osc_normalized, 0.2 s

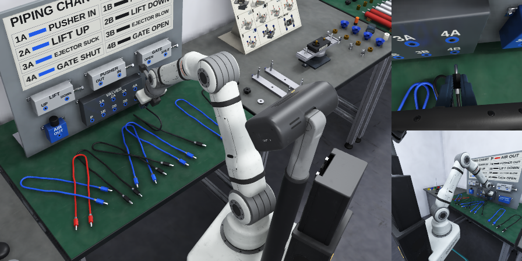R 645 -220 71, 47 -13 -87, -27 -96 0, 11. Base. Camera -219 809 1222, 37 -62 -69, -83 -55 4

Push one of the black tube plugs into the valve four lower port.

[0.029, -0.012, 0.005, 0.000, 0.009, 0.014, 1.00, 0.000, 0.000, 0.000]
